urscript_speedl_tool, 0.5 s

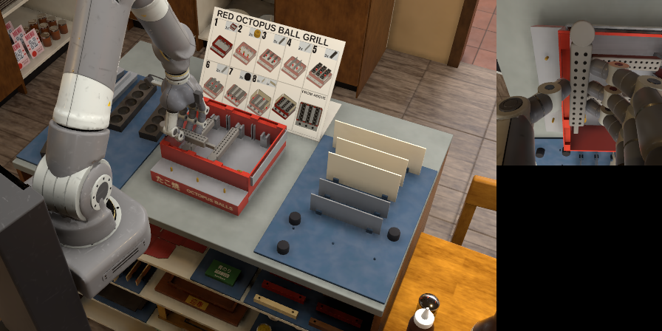R -180 1155 1252, 1 100 -1, 49 0 87, 19, tips 0 -22 175, 30 20 178, 0 20 178, -30 20 178. Base. Camera 2146, -1 72 70, 100 1 0

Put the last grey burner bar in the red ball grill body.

speedl(in_tool([-0.124, 0.060, 0.000, 0.00, -0.04, -1.26]), a=5)
rq_move(248)
set_thumb([0.000, -0.002, 0.002])
set_index([0.000, 0.002, 0.000])
set_middle([0.000, 0.003, 0.000])
set_ring([0.000, 0.002, 0.000])
set_base([0.000, 0.000, 0.000])
